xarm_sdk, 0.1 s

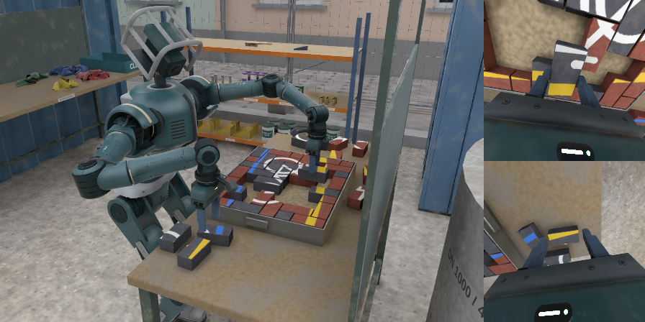R 408 -360 170, -1 0 -100, 0 -100 0, 68. L 567 183 132, 0 0 -100, 1 100 0, 52. Base. Camera 907 -1246 811, -37 83 -41, 91 41 0
right.set_servo_cartesian([407.9, -360.3, 169.7, 179.9, 0.3, -0.2])
right.set_gripper_position(524)
left.set_servo_cartesian([567.4, 183.0, 132.1, 179.9, 0.0, 179.6])
left.set_gripper_position(400)
base.move(0.0, 0.0, 0.0)

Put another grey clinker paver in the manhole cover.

right.set_servo_cartesian([407.4, -360.3, 170.4, 179.9, 0.3, -0.2])
left.set_servo_cartesian([569.1, 184.3, 131.1, 180.0, 0.4, 179.9])
left.set_gripper_position(315)
